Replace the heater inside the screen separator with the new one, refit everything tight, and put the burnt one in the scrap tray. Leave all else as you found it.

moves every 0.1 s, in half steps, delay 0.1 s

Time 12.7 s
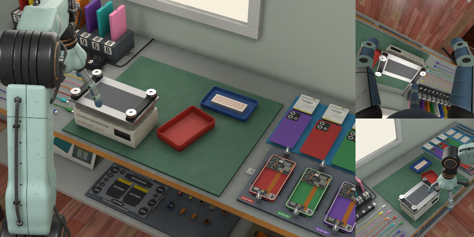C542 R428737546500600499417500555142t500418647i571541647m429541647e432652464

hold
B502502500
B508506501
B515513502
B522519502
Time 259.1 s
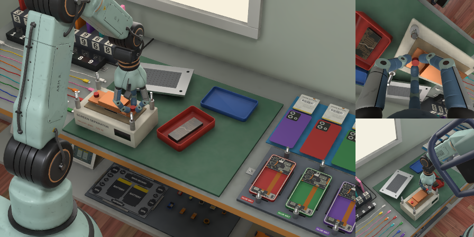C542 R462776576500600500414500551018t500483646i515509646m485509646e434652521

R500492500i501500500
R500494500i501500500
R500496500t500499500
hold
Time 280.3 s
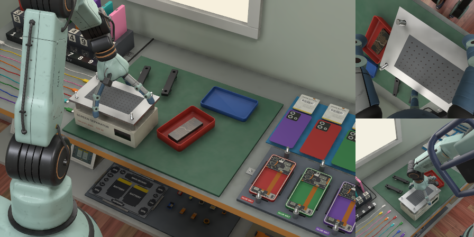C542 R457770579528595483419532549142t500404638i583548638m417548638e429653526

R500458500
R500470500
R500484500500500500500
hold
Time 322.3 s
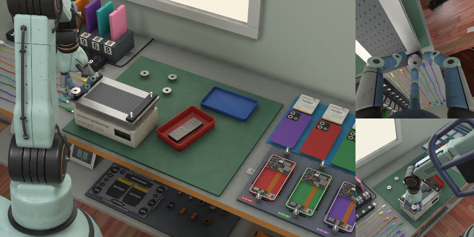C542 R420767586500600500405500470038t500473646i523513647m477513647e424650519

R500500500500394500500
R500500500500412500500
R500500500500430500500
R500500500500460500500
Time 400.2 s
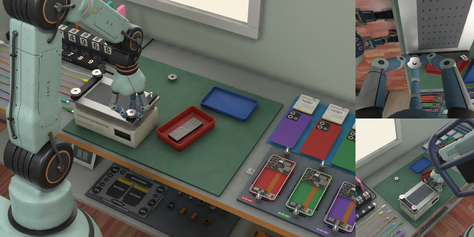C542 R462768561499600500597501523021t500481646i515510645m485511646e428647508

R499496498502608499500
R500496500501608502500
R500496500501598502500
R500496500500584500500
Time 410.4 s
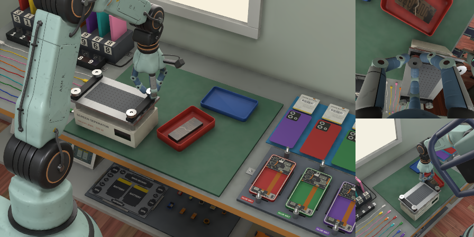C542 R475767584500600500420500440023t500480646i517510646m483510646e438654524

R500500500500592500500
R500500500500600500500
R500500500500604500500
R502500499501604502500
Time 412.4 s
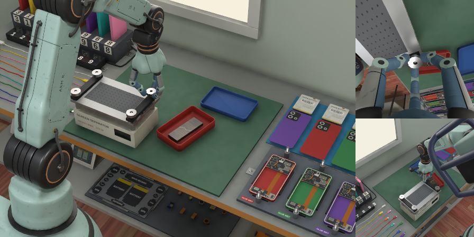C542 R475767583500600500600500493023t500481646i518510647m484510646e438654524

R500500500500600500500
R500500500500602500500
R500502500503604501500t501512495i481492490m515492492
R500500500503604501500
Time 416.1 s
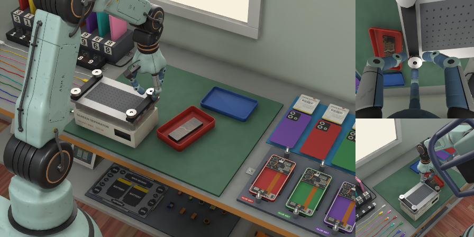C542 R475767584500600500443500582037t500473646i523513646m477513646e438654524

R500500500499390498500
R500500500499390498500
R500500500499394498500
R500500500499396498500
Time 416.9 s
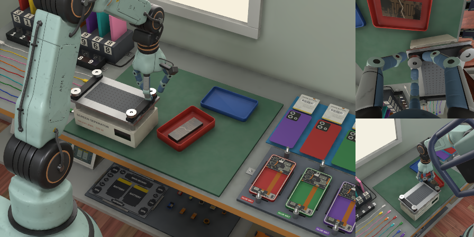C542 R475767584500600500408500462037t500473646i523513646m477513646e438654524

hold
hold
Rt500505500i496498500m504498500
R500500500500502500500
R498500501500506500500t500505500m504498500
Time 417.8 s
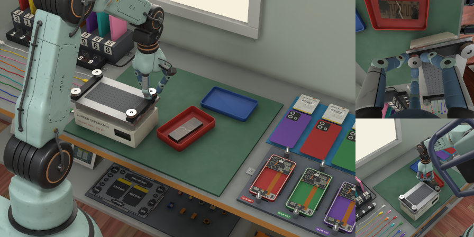C542 R475767584500600500401500483026t500478647i519510647m482511647e438654524

R500500500500598500500t500508497i492497496m507495496
R500500500501606502500t500513495i486494493m513492493
R500500500501606502500t500514494i482491491m516489491
R500500500500610500500
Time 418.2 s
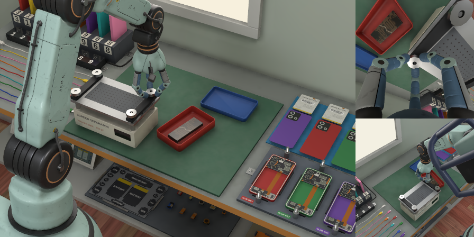C542 R475767583500600500418500557023t500481646i518509646m483511646e438654524

R501500502500610500500i483492492
R501500502501610502500i484493492
R501500502501610502500
R500500500500610500500
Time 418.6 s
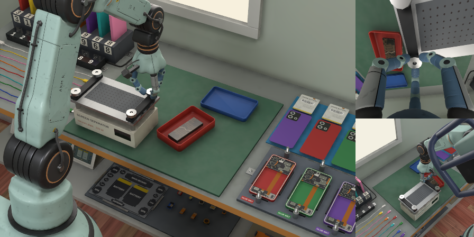C542 R475767584500600500487500599023t500481646i518508646m484511646e438654524

R500500500500608500500
R500500500501608502500
R502500499501610502500i483494492
R502500499500610500500
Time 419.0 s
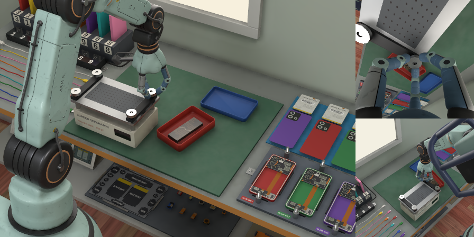C542 R475767584499600500564500577023t500481646i518508646m484511646e438654524

R502500499500610500500
R502500499502608499500
R502500499502608499500
R500500500501610502500
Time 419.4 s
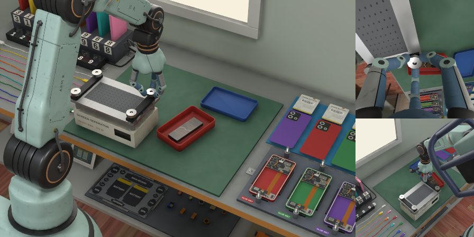C542 R475767584500600500600500504023t500481646i518508646m484511646e438654524

R502500499501608502500
R501500497500608500500
R499500498500608500500
R499500498500610500500
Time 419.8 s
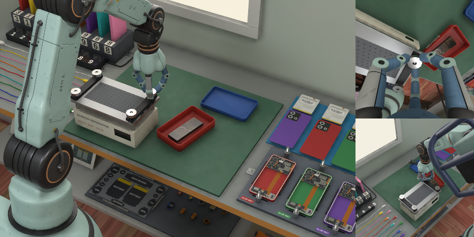C542 R475767584500600500570500429023t500481646i518508646m484511646e438654524

R499500498500608500500i482495492
R499500498500608500500
R499500498500604500500
R499500498500592500500
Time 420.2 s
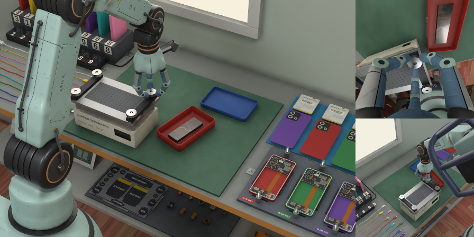C542 R475767584500600500496500400023t500481646i517509646m483511646e438654524

R497500499500570500500
R497500499500538500500
hold
R498500501500502500500
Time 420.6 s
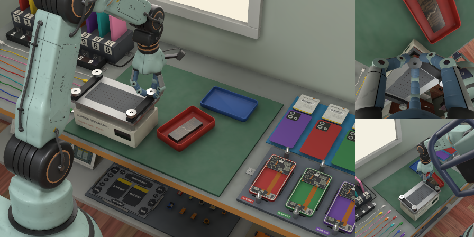C542 R475767584500600500463500407023t500481646i517509646m483511646e438654524

hold
Rt500509496i487495494m512493494
R497500499500498500500t500503499i495498498m504497498
R497500499500492500500t500499500i501501500m499500500
R498500501500470500500t500497500i503502500m497501500
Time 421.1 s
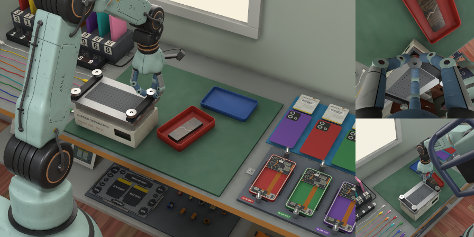C542 R475767584500600500464500407024t500480646i518509646m483511646e438654524

R500500500500442500500t500495500i504503500m496503500
R500500500500418500500t500494500i504503500m495503500
R500500500500400500500
R500500500500392500500t500498500m498500500
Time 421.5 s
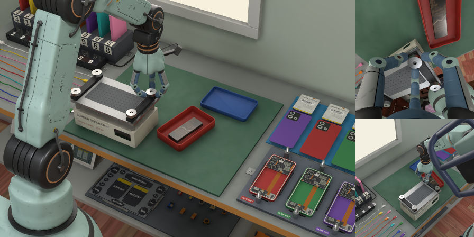C542 R475767584500600500512500401035t500474647i522512646m478513646e438654524

R500500500499390498500
R500500500499392498500
R500500500500392500500
R500500500500392500500
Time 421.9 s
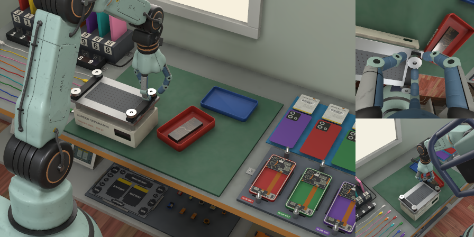C542 R475767584500600500581500442037t500473647i523513647m477513646e438654524

R500500500500390500500
R500500500500390500500
R500500500499390498500
R500500500499392498500
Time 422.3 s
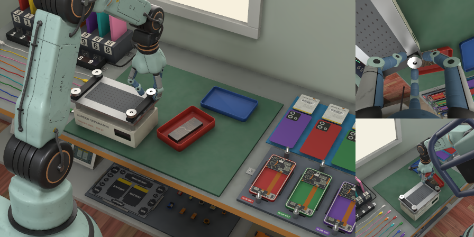C542 R475767584500600501598500521037t500473647i523513647m477513646e438654524

R500500500498392501500
R500500500498390501500
R500500500500392500500
R500500500499392498500
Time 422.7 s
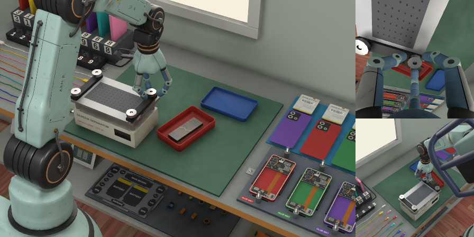C542 R475767584499600500550500586037t500473647i523513647m477513646e438654524

R500500500499392498500
R500500500500392500500
R500500500500390500500
R500500500499390498500
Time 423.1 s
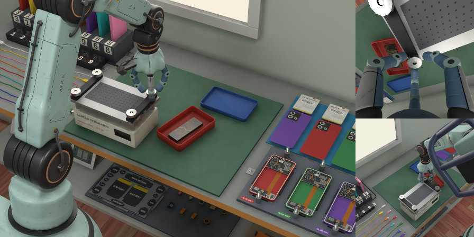C542 R475767584500600500471500596037t500473647i523513647m477513646e438654524

R500500500499392498500
R500500500500394500500
R500500500500392500500
R500500500499392498500
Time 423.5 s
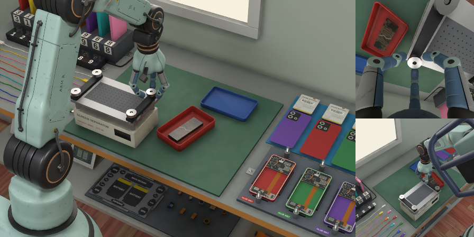C542 R475767584500600500410500543037t500473647i523513647m477513646e438654524

R500500500499396498500
R500500500500410500500
R500500500500430500500
R500500500500462500500
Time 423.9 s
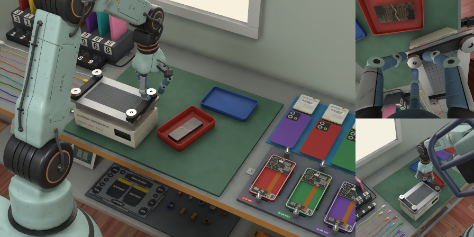C542 R475767584500600500404500472037t500473647i523513647m477513646e438654524

R500500500500486500500
hold
hold
R500500500500502500500t500505500i496498500m504498500
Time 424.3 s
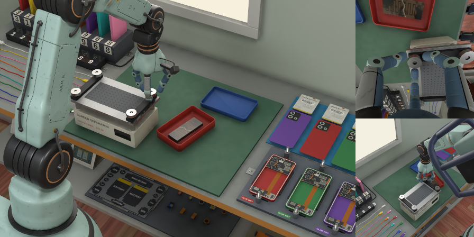C542 R475767584500600500408500461037t500473647i523513647m477513646e438654524

R500500500500504500500
R500500500500506500500t500505500i496498500m504498500
R500500500500512500500t500505500i496498500m504498500
R500500500500528500500t500505500i496498500m504498500
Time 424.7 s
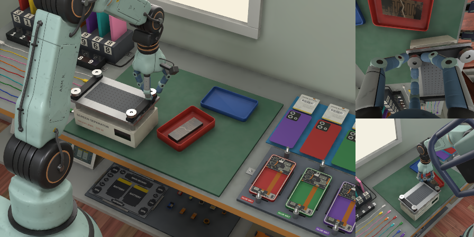C542 R475767584500600500406500466027t500479647i519511647m481511646e438654524

R500500500500548500500t500501500i498499500m504498500
R500500500500576500500t500503498i496498498m503497498
R500500500500598500500t500508496i489494495m509493495
R500500500500606500500t500513493i484491491m514489491
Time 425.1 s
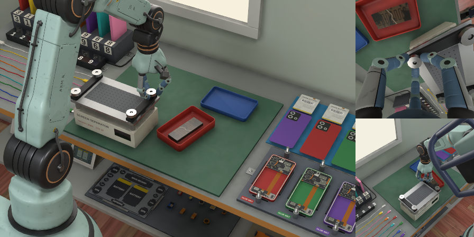C542 R475767584500600500402500519025t500480646i518510647m483512646e438654524

R500500500501610502500t500513494m514489491
R500500500501608502500
R500498500500608500500m513489492
R500498500500610500500
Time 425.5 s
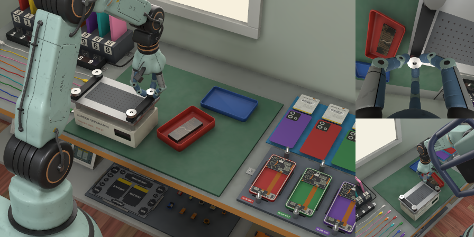C542 R475768584500600500448500585023t500481646i517510646m484511646e438655525

R500498500501610502500
R502498499501610502500
R500498500500608500500
R500498500500608500500
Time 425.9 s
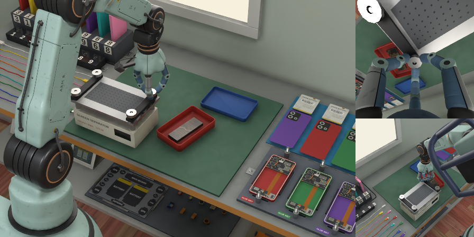C542 R475768584500600500528500596023t500481646i517510646m484511646e438655525

R499498498500608500500
R499498498502608499500m512488492
R500498500503608501500
R500498500501608502500
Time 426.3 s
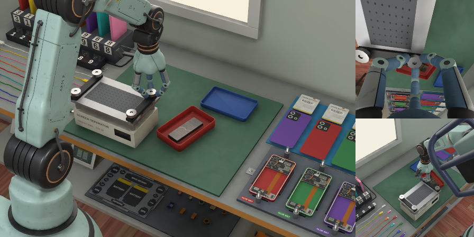C542 R475768584500600500590500544023t500481646i516510646m483510646e438654524

R499498498500610500500
R499498498500610500500
R499498498501610502500
R500498500502608499500
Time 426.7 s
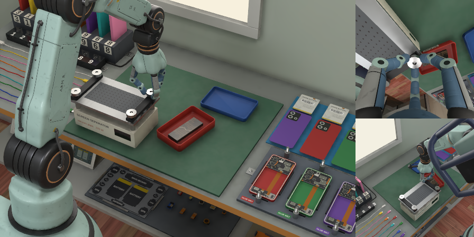C542 R475768584499600500593501463023t500481646i516510646m483510646e438655524

R500498500500608500500i487490492m512488492
R498498501500608500500
R500500500500608500500
R500498500502608499500
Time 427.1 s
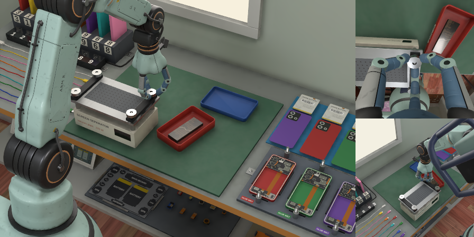C542 R475768584500600500536500407023t500480646i516510646m483510646e438655525

R498498501502606499500
R498498501500590500500
R500498500501568502500
R500498500500538500500
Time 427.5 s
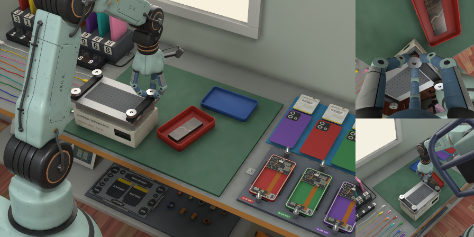C542 R475768583500600500469500405023t500480646i517510646m483510646e438654524

R500498500500514500500
hold
hold
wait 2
R501498502
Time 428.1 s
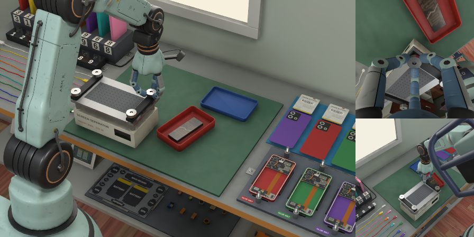C542 R475768583500600500463500407023t500480646i517509646m483510646e438654524

Ri488490493m512487492
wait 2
Rt500507497i494495497m506493497
R501498502500494500500t500501500i499500500m501500500
R501498502500470500500t500498500i502501500m498501500
R501498502500444500500t500496500i504502500m497502500
R500498500499418498500t500496499m497502499
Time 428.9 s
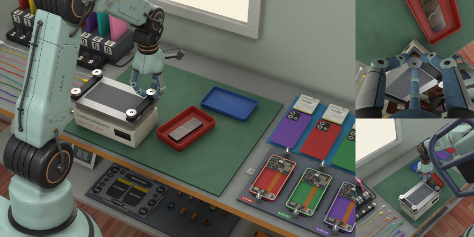C542 R475768584500600500478500402027t500479647i518512647m481511646e438654524

R500500500499400498500t500497500
R498500501500394500500t500498500i502501500m498501500
R500500500500390500500t500498501i502501500
R499500498500390500500
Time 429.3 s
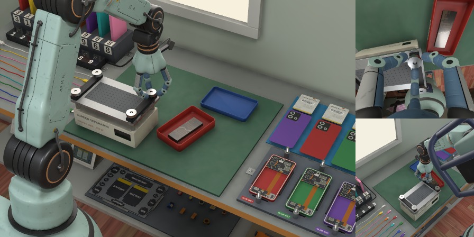C542 R475767584500600500551500414033t500475646i521512646m479513646e438654524

R500500500500390500500m499500500
R500500500499392498500m499500501
R500500500499390498500
R500500500500392500500
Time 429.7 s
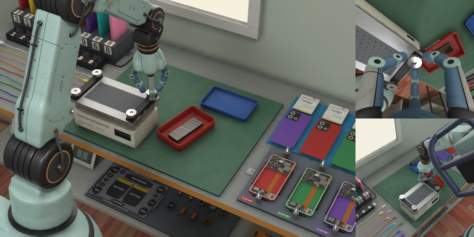C542 R475767584500600500598500480036t500474647i522513646m478513646e438654524

R500500500498394501500
R500500500499390498500
R500500500500390500500
R500500500500390500500
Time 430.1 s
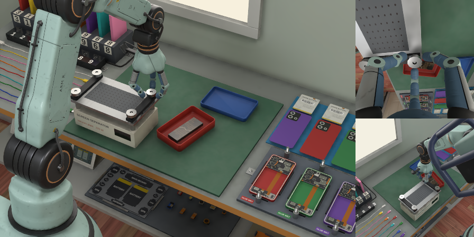C542 R475767584500600500581500559036t500474647i522513646m477513647e438654524

R500500500499392498500
R500500500499394498500
R500500500498394501500
R500500500498390501500
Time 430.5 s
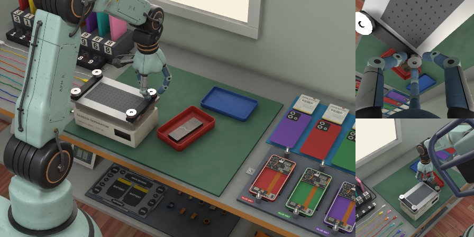C542 R475767584500600500512500599036t500474647i522513646m477513647e438654524

R500500500499390498500
R500500500499392498500
R500500500500390500500
R500500500500394500500
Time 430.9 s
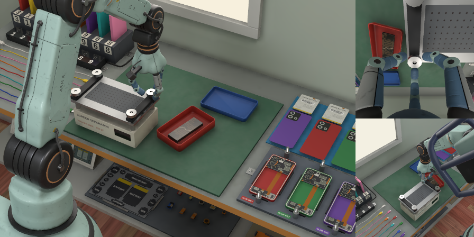C542 R475767584500600500434500575036t500474647i522513646m477513647e438655525

R500500500500392500500
R500500500499390498500
R500500500499394498500
R500500500500408500500
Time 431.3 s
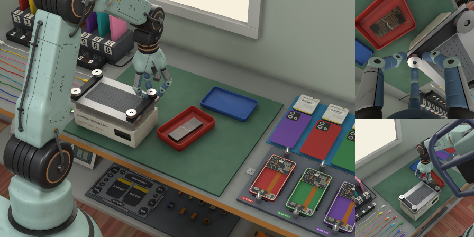C542 R475767584500600500400500503036t500474647i522513646m477513647e438654524

R500500500500432500500
R500500500500462500500
hold
hold
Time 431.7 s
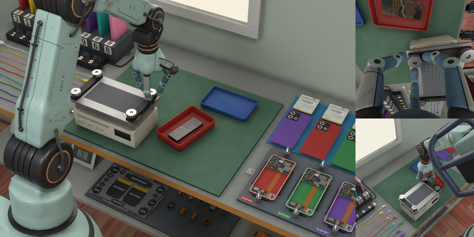C542 R475767584500600500408500461036t500474647i522513646m477513647e438654524

hold
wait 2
R500502500
hold
hold
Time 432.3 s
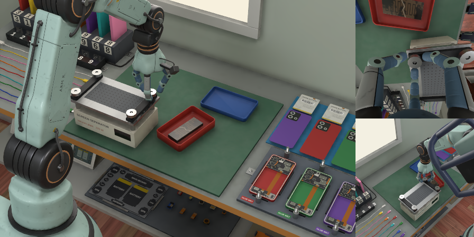C542 R475768584500600500408500461036t500474647i522513646m477513647e438655525

hold
Rt500506500i496498501m505497500
R500500500500502500500
R500500500500506500500t500506500i496497500m505497500
R500500500500512500500t500506500i495497500m505497500
R500500500500528500500t500501499i495497499m501500499
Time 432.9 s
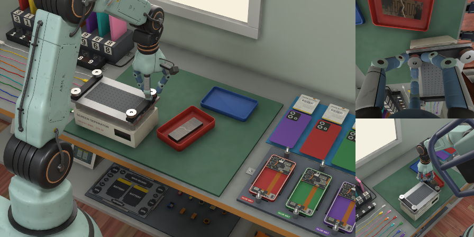C542 R475768584500600500406500465027t500479647i519511647m481511647e438655525

R500500500500548500500t500503499i498499499m503498499
R500500500500574500500t500516492i482490489m519488489
R500500500500596500500t500526485i470484478m531481478
R500500500500606500500t500529483i467482475m534479474
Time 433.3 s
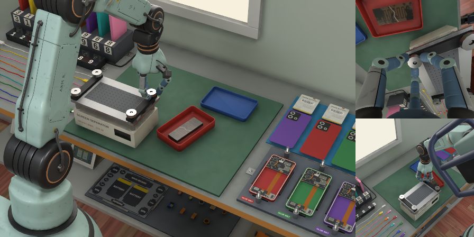C542 R475768584500600500400500510023t500481647i517509646m483510647e438655525

R499500498501608502500t500530481i464480471m536479470
R499498498501610502500t500533478i461478466m538478466
R499498498500610500500t500534477i460478464m540479464
R497498499500610500500
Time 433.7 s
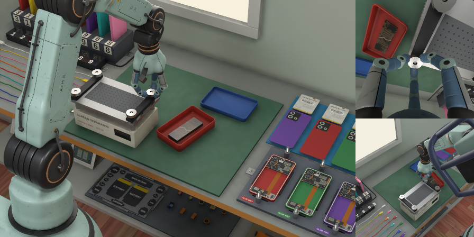C542 R475768584500600500439500580021t500483646i517510646m483507646e438655525

R498498501500608500500i460476464m540481465
R498498501501610502500
R498498501503608501500
R499498503502608499500i461476464m541482465
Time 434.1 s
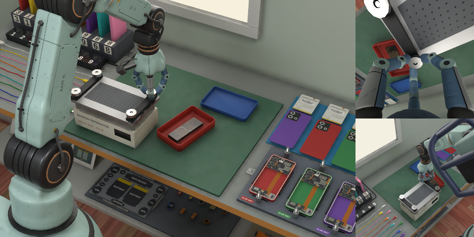C542 R475768583499600500518500598020t500483646i516511646m483506646e438655524

R499498503500608500500
R499498503501610502500
R499498503501608502500
R501498502500608500500m541483465
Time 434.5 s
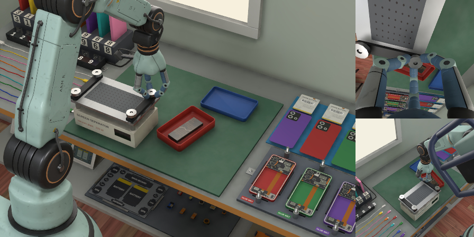C542 R475768583500600500585500553021t500483646i517510646m483507646e438655525

R502498504502608499500
R502498504502608499500
R502498504503608501500
R504498503501596502500
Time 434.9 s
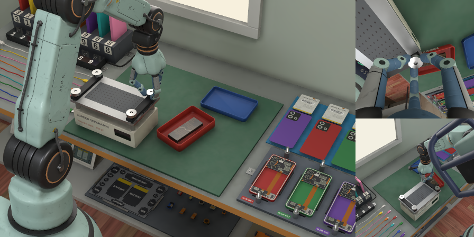C542 R475768583500600500597500474021t500483646i518509646m484508646e438655525

R504498503500584500500
R504498503500570500500
R505498502502554499500
R506496503502532499500t500532478i455482463m535478467
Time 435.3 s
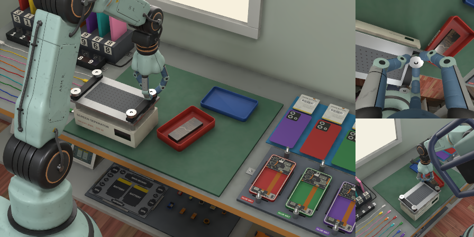C542 R474768583499600500566500425021t500483646i522505646m489512645e438654524

Ri454484463m533477468
hold
Ri453485463m532475469
Rt500526485i461485473m526480479
